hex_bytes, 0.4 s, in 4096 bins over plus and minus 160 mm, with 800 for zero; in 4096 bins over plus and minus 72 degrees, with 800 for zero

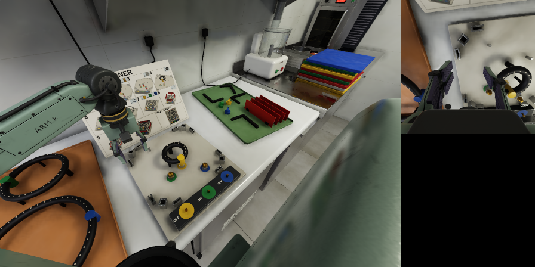R -230 392 331, 1 100 0, 83 -1 56, 65. Base. Head -40 43. Camera 487, 0 68 73, 100 0 0

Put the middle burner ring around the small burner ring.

A162F07FA80480187BB76800800800800800
